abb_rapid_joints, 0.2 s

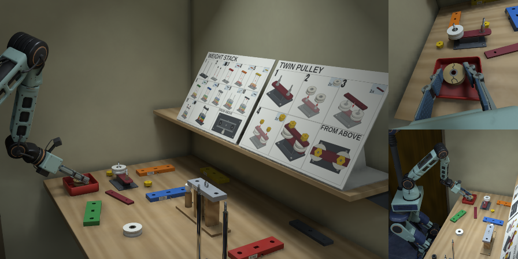R joints -1 44 31 137 41 -63 157, 517 143 47, 79 -6 -61, -7 -100 0, 56. Torso joints 310. Camera -325 -1220 628, 72 65 -25, 67 -74 0
MoveAbsJ [-1.3,44.3,31.2,137.4,40.7,-62.6,157.4], vmax, fine, tool0;
g_MoveTo 55.5;
Set_torso [309.5];

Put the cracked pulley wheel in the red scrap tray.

MoveAbsJ [-1.7,46.8,30.5,136.8,39.2,-64.2,158.3], vmax, fine, tool0;
g_MoveTo 45.5;
